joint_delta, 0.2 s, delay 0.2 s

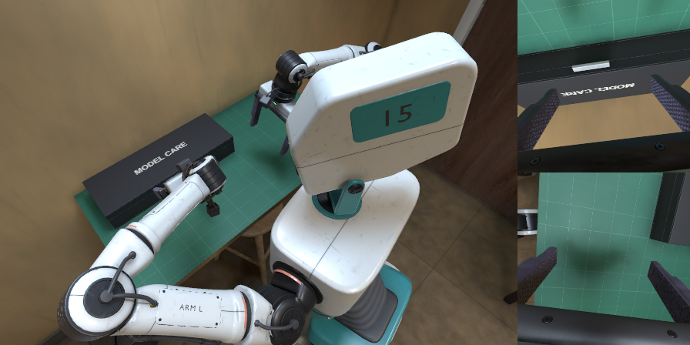R joints 118 53 -84 121 -69 96 -9, 378 -184 952, 19 9 -98, 97 -18 18, 128. L joints 137 37 -114 129 -103 64 86, 483 100 953, 69 -12 -71, 18 98 0, 128. Torso joints 198. Base. Camera -23 369 1646, 38 -48 -79, -79 -61 -2

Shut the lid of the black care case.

done
